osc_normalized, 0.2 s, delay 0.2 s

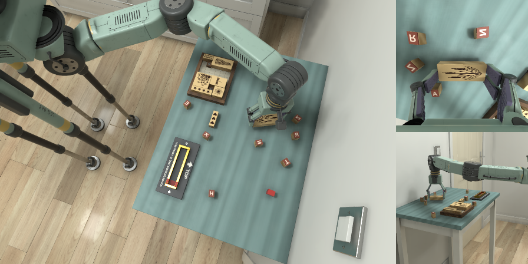R 840 -165 43, 0 0 -100, -100 -10 0, 93. Base. Camera 656 -459 832, -5 30 -95, 100 -1 -6

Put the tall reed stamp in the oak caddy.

[-0.158, 0.193, 0.073, -0.010, 0.003, -0.109, -0.42, 0.000, 0.000, 0.000]
